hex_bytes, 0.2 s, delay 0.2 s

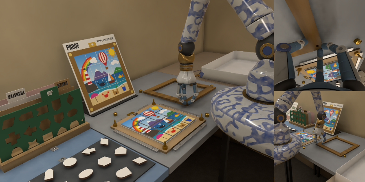R 205 477 1020, 0 99 -13, -1 -13 -99, 30, tips 0 -43 146, 11 8 144, -9 8 145. Base. Camera 1321, -2 37 93, 100 6 0

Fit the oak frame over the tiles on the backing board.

7FC805797800800800E5D800800800800800800800800800800800800
